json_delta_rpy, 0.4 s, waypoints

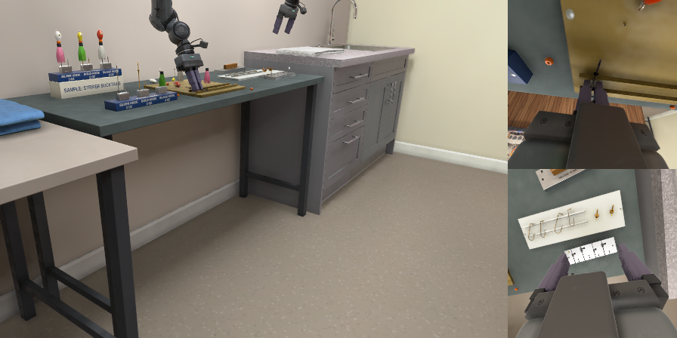R 256 -450 1043, 34 0 -94, 0 -100 0, 94. L 175 226 848, -42 0 -91, -1 -100 0, 10. Base. Camera -908 1319 1099, 56 -75 -35, -80 -60 3

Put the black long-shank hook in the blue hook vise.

{"right": {"position": {"x": -0.3, "y": 0.1, "z": -0.1}}, "left": {"position": {"x": 0.0, "y": 0.0, "z": 3.5}, "grip": 0.00}}
